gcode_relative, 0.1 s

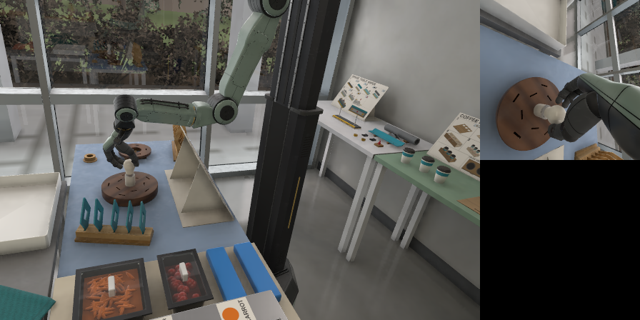R 536 -142 890, -46 -2 -89, 59 -75 -29, 50, tips 19 21 149, 30 90 150, 8 91 149, -14 49 80. Base. Camera 815 974 1486, -52 -73 -44, -84 53 11

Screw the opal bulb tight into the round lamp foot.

G91 G1 X0.0 Y0.2 Z0.7 A2.5 B-0.6 C7.6 S50.4
